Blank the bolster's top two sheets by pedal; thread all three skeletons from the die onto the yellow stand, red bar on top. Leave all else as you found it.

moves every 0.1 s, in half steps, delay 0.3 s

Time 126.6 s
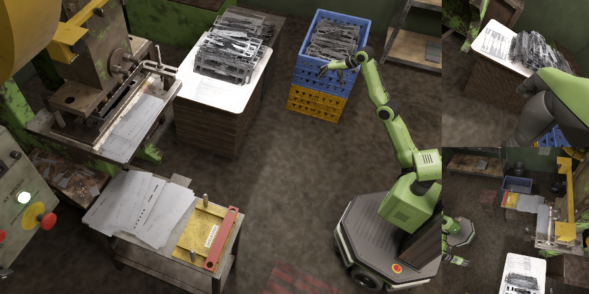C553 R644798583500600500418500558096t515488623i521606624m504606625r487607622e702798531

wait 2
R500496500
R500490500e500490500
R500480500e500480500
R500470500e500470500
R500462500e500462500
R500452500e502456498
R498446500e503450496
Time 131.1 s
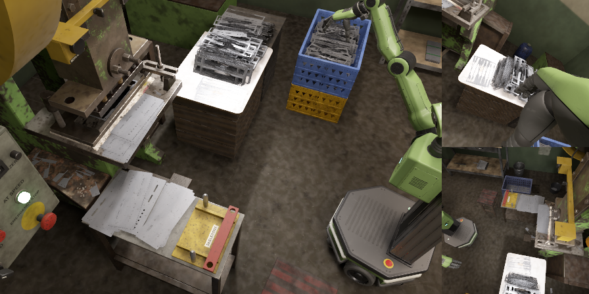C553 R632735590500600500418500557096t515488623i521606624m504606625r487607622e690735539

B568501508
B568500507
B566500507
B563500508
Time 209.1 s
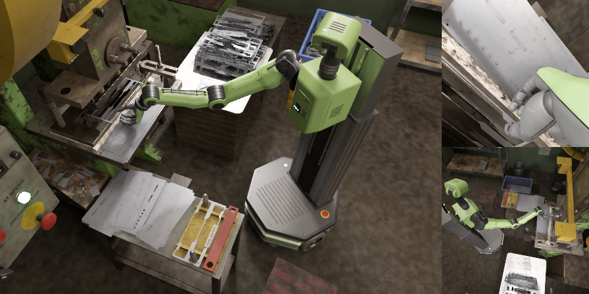C553 R394789516405525516525597496019t515530624i521564626m504564625r488564622e500770522

hold
hold
R492502501500498502500t500505500i500494500m500495500r500495500
R486504502
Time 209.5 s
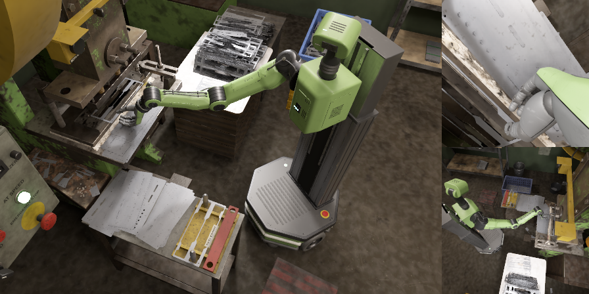C553 R394789514404523513523597497019t515530624i521564626m504564625r488564622e501771522

R484506501499498504500t500505500i500494500m500495500r500495500
R484506501t500505500i500494500m500495500r500495500
Rt500505500i500494500m500495500r500495500
Rt500505500i500494500m500495500r500495500
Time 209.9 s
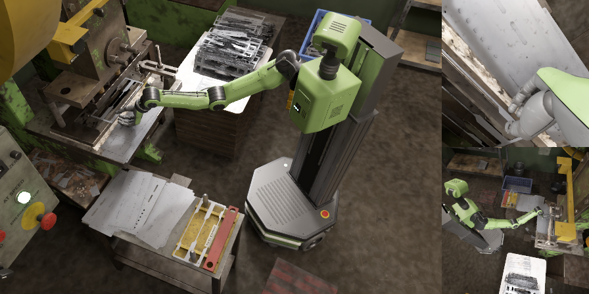C553 R392789514403522512522598497010t515534624i521559626m504560625r488560622e500770522

R500500500t500505500m500495500r500494500
Rt501505498i500495498m500499499r500493500
Rt502516493i499490495m500497497
Rt503527487i499484492m501494496r501495498
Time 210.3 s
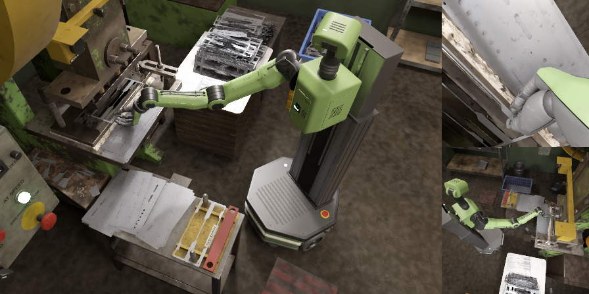C553 R390790514403521512521598497000t515538625i521553626m504555626r488555622e499769521

Rt504530485i498483492m501493496r501494497
R502498500502498500500
R502488500506494499500m500494497
R504478501511490498500
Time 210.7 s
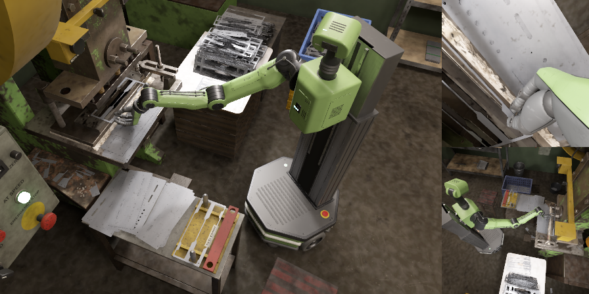C553 R390790514403521512521598497000t515540624i519551625m504552624r487551623e499769521

R506472503513488498500r501498499
R512472502513488498500
R522472500511492498500t501527486i496481490r500501501
R537474498
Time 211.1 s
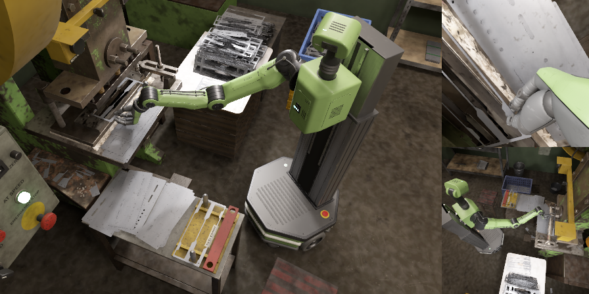C553 R390788514403521508521598502000t517541624i523552626m504552624r488547620e499769522

R553474497504500499500
R570476496504500499500
R580482493504498499500t501526487i498479490r500499499
R585488492504498499500
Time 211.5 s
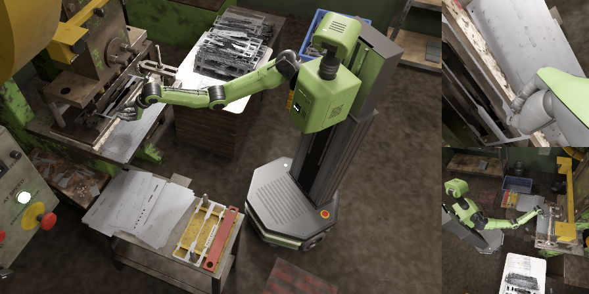C553 R395782514403522504522597511000t517542623i521552626m504551624r488546621e501771523

R583492492
R576496493
R562498494500500498500
R545500498
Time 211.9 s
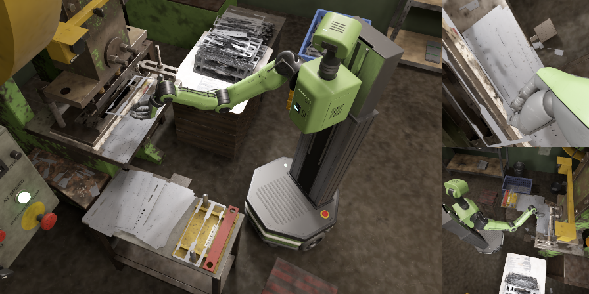C553 R414778512403523504523596514000t517542623i521553626m504551623r488547620e509782528

R524500500
hold
Rt500526487
hold
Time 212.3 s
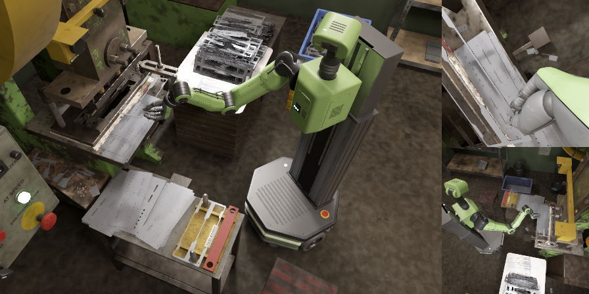C553 R425777510403524504524596514000t517542623i521553626m504551623r488547620e513786530

hold
R500498500
B500500502
B499500508
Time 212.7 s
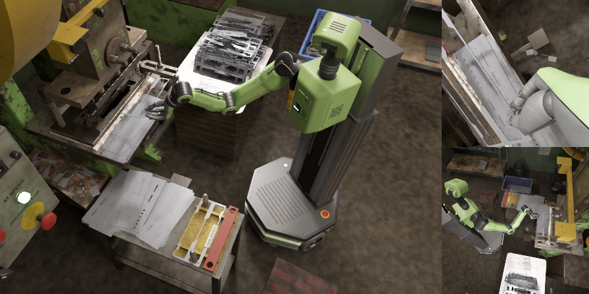C553 R426778511403524504524596514000t517542623i521553626m504551623r488547620e514787530

R500500500502498500500 B498500517
Rt499526487i498478489m500496498r500500501 B497500525
R502500498 B496500533
B495500540
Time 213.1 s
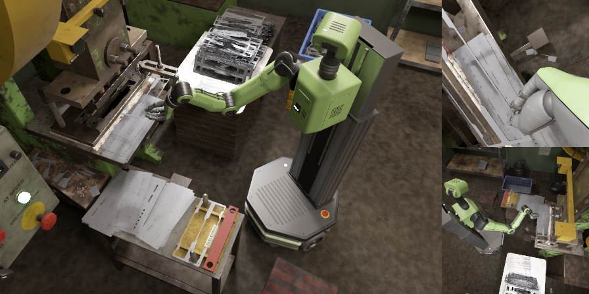C553 R426777509403524503524596514000t517542623i521553626m504551623r488547620e513787529

Rr500498499 B494500548
R500498500 B493500554
B492500560
R500498498500500500500 B491500565
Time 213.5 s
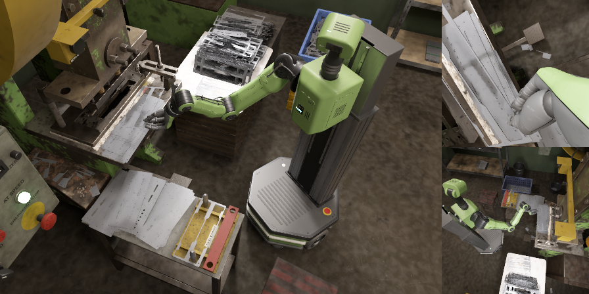C553 R427778492403524493522596517000t516542623i520553626m504551623r488547622e512787521

B491499570
Rt499525487i499477489m501497499 B490499574
B490499577
B490499580
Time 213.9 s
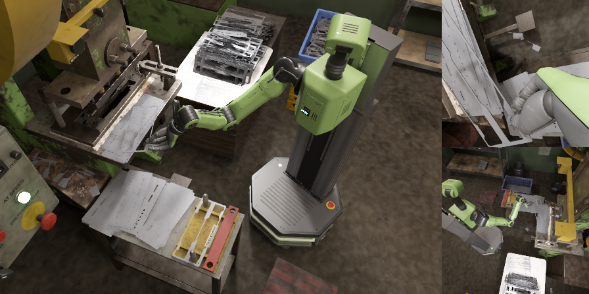C553 R433777462406524476519596521000t516542623i520553626m504550623r488546621e512787505

B490499582
B489499583
B489499584
B489499584
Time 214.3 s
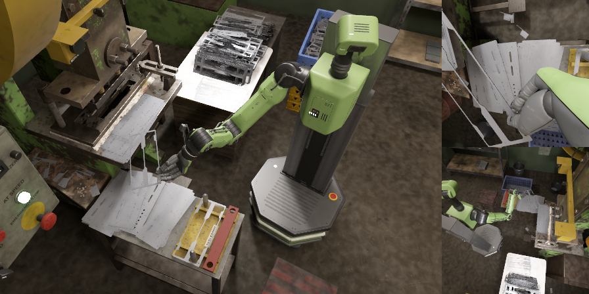C553 R449777425414524455514596524000t516542623i521553626m504551624r488547621e515787485

B489499583
Rt498526488 B489499581
B490499577
B491499574
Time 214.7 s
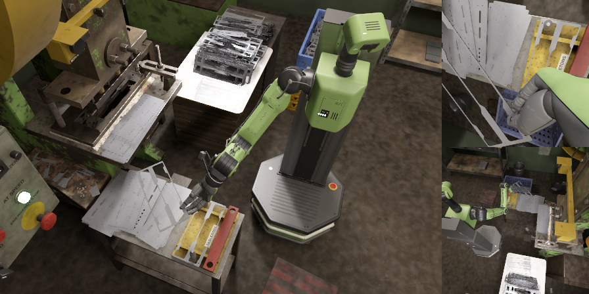C553 R479777386430524433507596527000t516542623i521553626m504551624r488547621e528787460

B491499570
B491499565
B492499559
B493499553
